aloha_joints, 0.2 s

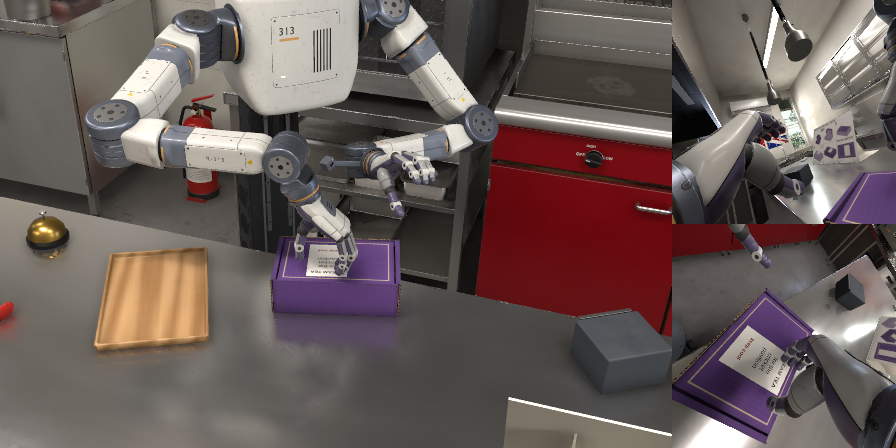R joints 73 46 -79 99 82 -67 -12, 541 -162 104, -10 -21 -97, 45 86 -23, 58, tips 15 11 124, 20 84 126, 4 84 126, -13 84 121, -27 86 109. L joints 34 30 -83 120 -66 -86 98, 507 46 170, 92 -8 -37, -38 -17 -91, 81, tips 14 1 124, 21 -94 125, 4 -94 125, -13 -95 122, -27 -93 108. Torso joints 791. Camera 1658 -684 921, -77 38 -52, 44 90 1
[0.600, 0.520, -1.442, 2.089, -1.158, -1.505, 1.717, 0.84, 0.014, 0.001, 0.124, 0.021, -0.094, 0.125, 0.004, -0.094, 0.125, -0.013, -0.095, 0.122, -0.027, -0.093, 0.108, 1.270, 0.803, -1.379, 1.728, 1.427, -1.171, -0.201, 0.61, 0.015, 0.011, 0.124, 0.020, 0.084, 0.126, 0.004, 0.084, 0.126, -0.013, 0.084, 0.121, -0.027, 0.086, 0.109, 0.791]

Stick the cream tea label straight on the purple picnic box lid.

[0.601, 0.519, -1.442, 2.088, -1.158, -1.505, 1.717, 0.84, 0.014, 0.002, 0.124, 0.021, -0.095, 0.125, 0.004, -0.094, 0.125, -0.013, -0.095, 0.122, -0.028, -0.096, 0.106, 1.237, 0.904, -1.367, 1.778, 1.441, -1.156, -0.253, 0.61, 0.015, 0.011, 0.124, 0.021, 0.084, 0.126, 0.004, 0.084, 0.126, -0.013, 0.084, 0.121, -0.027, 0.086, 0.109, 0.791]
